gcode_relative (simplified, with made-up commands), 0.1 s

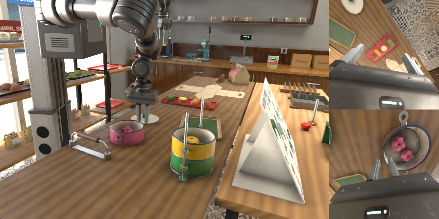R 385 -250 94, 0 0 -100, -98 18 0, 21. L 429 259 375, 0 0 -100, -26 97 0, 110. Camera 505 -1145 436, -4 95 -31, 100 5 3

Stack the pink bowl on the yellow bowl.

T1 G91 G1 X0.5 Y0.1 Z-7.9
